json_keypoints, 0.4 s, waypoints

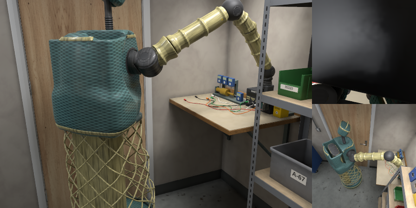R 562 -798 47, -1 1 -100, -69 -72 0, 10. Base. Camera -1254 -851 564, 88 39 -28, 40 -92 -2
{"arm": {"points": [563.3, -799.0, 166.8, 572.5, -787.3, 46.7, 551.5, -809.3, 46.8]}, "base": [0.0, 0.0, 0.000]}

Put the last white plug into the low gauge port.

{"arm": {"points": [561.3, -796.8, 168.4, 577.6, -778.9, 48.3, 543.9, -814.2, 48.4]}}
